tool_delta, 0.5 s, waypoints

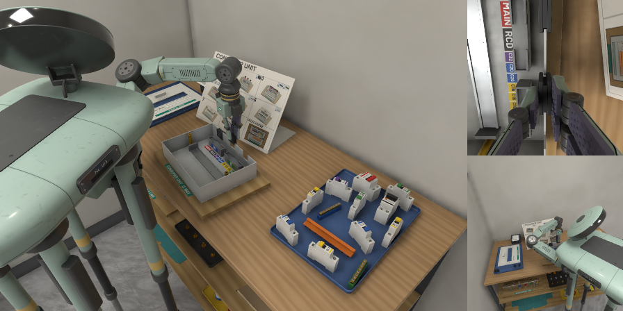R -32 706 999, 0 100 0, 84 0 54, 13. Base. Camera 829, -2 63 78, 100 4 0

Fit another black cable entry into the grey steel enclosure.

R501500527500500500494 B500500500
